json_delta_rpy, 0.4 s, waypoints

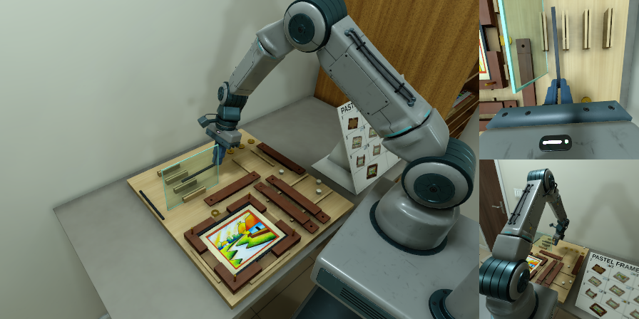R 612 60 88, 3 26 -96, 100 -9 1, 6. Base. Camera 61 612 731, 49 -60 -63, -75 -66 4

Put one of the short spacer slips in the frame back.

{"arm": {"position": {"x": -13.3, "y": -20.2, "z": 123.1}, "rotation": {"roll": -1.1, "pitch": 0.0, "yaw": 5.7}, "grip": 0.00}}
